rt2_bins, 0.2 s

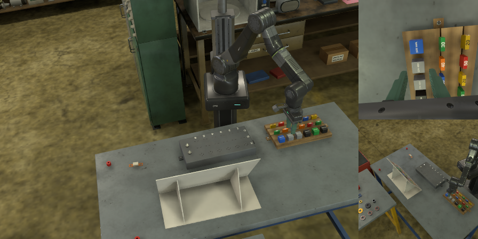R 531 285 93, 0 0 -100, -97 -24 0, 39. Base. Camera 1976 -102 1406, -76 -8 -64, -2 100 -9

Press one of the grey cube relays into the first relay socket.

0 128 128 107 128 128 128 165 128 128 128
